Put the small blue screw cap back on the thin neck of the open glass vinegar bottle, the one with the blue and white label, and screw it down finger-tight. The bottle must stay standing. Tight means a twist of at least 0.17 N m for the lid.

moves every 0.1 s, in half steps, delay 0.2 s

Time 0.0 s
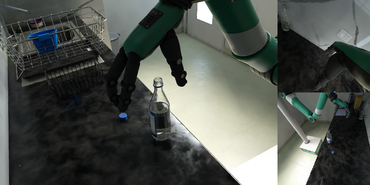C535 R497568350500600500410500457119t521486652i530629654m506630655

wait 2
Ri501500500m501500500
Ri503500500m502500500
Rm503500500
Ri503501500
hold
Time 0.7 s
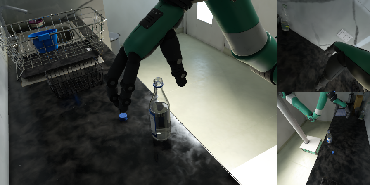C535 R497568350500600500410500457119t521486652i532629654m508630655

hold
hold
R499500503i500499500
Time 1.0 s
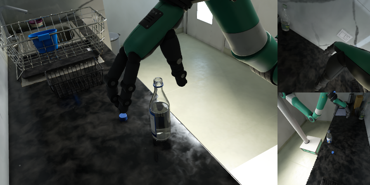C535 R497568350500600500410500457119t521486652i534630654m509630655

R493506517500498500500t500506501i500494501m500494500
R485512534500496500500t500511501i500489501m500488500
R478518551498494501500t500512501i500486501m500488500
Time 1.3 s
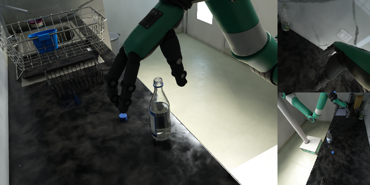C535 R497568350500600500410500457119t521486652i534630654m509630655

R472522565499492503500t500513500i500488500m500488500
R466526580499490503500t500512500i500489500m500488500
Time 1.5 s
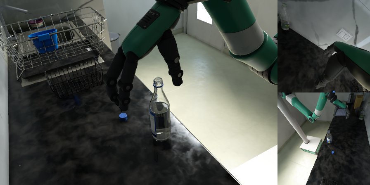C535 R494569355500600500411500455106t522495653i534621655m509622655

R462530585499488503500t500512500i500489500m500488500
R461532590497488503500t500513500i500489500m500488500
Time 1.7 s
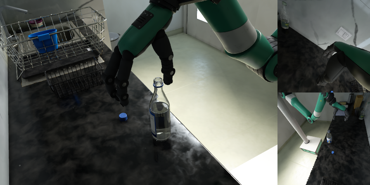C535 R492571361499600500412499453095t522500653i534614655m509617655

R460532592497488503500t500511500i500489500m500488500
R460534592499488503500t500499500i500501500m500499500
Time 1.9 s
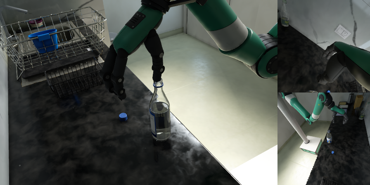C535 R487576373498600499415498447077t522510653i534606655m509607655

R461536590499490503500t500508499i499496499m500496499
R462540587499490503500t500499500i500497500m500497500
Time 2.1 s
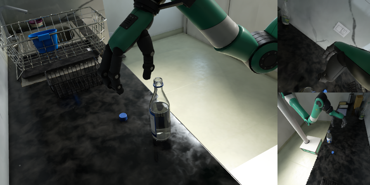C535 R483578380497600498417497444065t522516653i534600655m509601655

R464548585499488503500t500504500i500495500m500495500
R466556578499488503500t500507500i500496500m500496500
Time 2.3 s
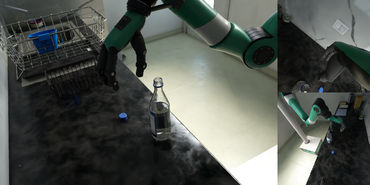C535 R478584393497600497420496440062t522518653i533599654m509599654

R468564573499490503500t501523497i499490499m500491498
R472576565499490503500t499500500i500499500m500499500
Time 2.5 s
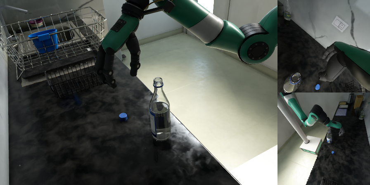C535 R475588400497600496423495437059t521518653i534597655m509597654

R477582555499490504500t500494500
R481584541499490504500
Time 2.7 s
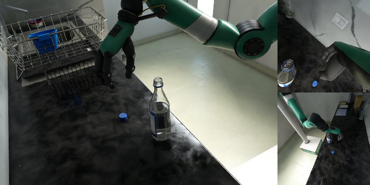C535 R470597410496600495426494433040t522531652i533591654m509591653

R486584529499490504500
R492580521499492503500
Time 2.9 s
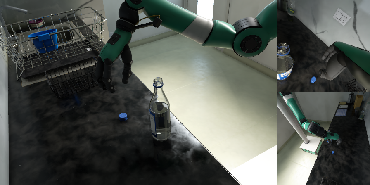C535 R468604414496600495428493431049t521525653i533593655m509593654

R495572512499494503500
R497560505
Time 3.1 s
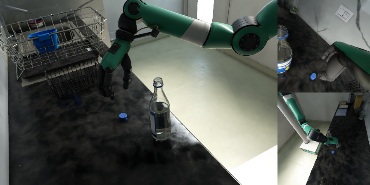C535 R467616418495600494432492427054t522521653i533595655m509595654

R501552502
R500542500
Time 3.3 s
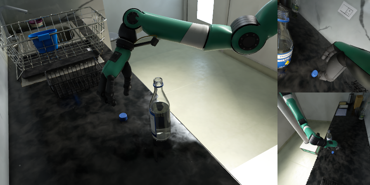C535 R466622419495600493433491426054t522521653i534595655m509595654

R500530500
R500516500
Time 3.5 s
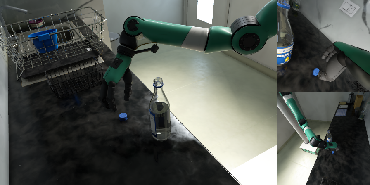C535 R466628420494600493433491426054t522521653i534595655m509595654

hold
hold
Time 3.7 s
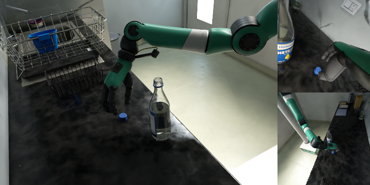C535 R466632420494600493433491426054t522521653i534595655m509595654

hold
hold
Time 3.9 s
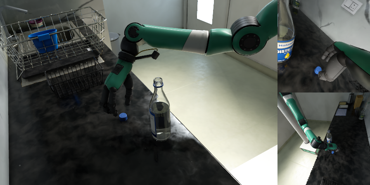C535 R466632420494600493433491426054t522521653i534595655m509595654

R500512500t500505500i500495500m500495500
R503526501
R503536501i500495500
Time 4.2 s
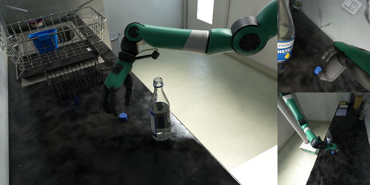C535 R466633420494600493433491426052t522521653i534594655m509594654

R500536500t500503500i500498500
R500532500t501513498i499494499m500494498
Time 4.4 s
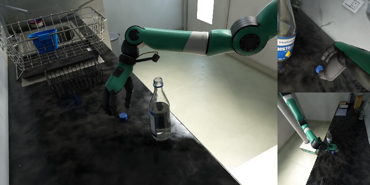C535 R466637420494600493433491426045t522525653i533590655m509590654

R500526500t500499500i500499500m501500500
R500520500t500507499i500496499m500496499
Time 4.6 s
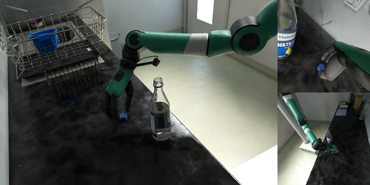C535 R466640420494600493433491426043t522526653i533589655m509590654

R500512500t499495501i501503500m500503501
R500506500t499497501m500502501
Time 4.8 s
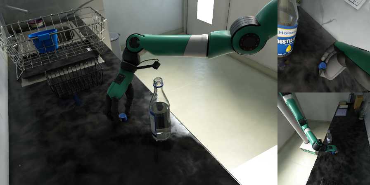C535 R466643420494600493433491426037t522530652i533587654m509587654

Rt499495501i500503501
Rt499495501
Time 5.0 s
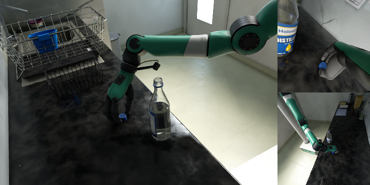C535 R466643420494600493433491426037t522531652i534587654m509588654

Rt498494501
Rt499499501i500497500m500497500
R503504501t499506501i500492500m500491500
